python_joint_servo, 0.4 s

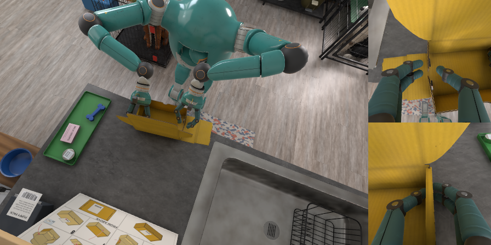R joints 114 64 -86 121 -140 68 -1, 606 -93 25, 77 14 -62, 17 -99 -1, 7, tips 0 -11 144, 12 13 146, -12 13 146. L joints 150 63 -112 122 -103 62 5, 538 111 73, 57 -1 -82, 2 -100 2, 26, tips 0 22 145, 12 -21 146, -12 -21 146. Torso joints 392. Base. Camera 862 175 829, -39 -8 -92, -37 92 8
right.servo_j([1.983, 1.110, -1.504, 2.104, -2.437, 1.178, -0.016])
right.gripper.move(0.007)
right.move_thumb(0.000, -0.011, 0.144)
right.move_index(0.012, 0.013, 0.146)
right.move_middle(-0.012, 0.013, 0.146)
left.servo_j([2.610, 1.106, -1.961, 2.135, -1.792, 1.083, 0.084])
left.gripper.move(0.026)
left.move_thumb(0.000, 0.022, 0.145)
left.move_index(0.012, -0.021, 0.146)
left.move_middle(-0.012, -0.021, 0.146)
torso.move(0.392)
base.move(0.000, 0.000, 0.000)

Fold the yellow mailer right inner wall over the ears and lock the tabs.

right.servo_j([1.953, 1.093, -1.520, 2.119, -2.537, 1.204, 0.037])
right.gripper.move(0.000)
right.move_thumb(0.000, -0.009, 0.143)
right.move_index(0.012, 0.009, 0.144)
right.move_middle(-0.012, 0.009, 0.145)
left.servo_j([2.576, 1.484, -1.931, 2.374, -1.996, 0.883, -0.271])
left.move_index(0.012, -0.022, 0.146)
torso.move(0.391)
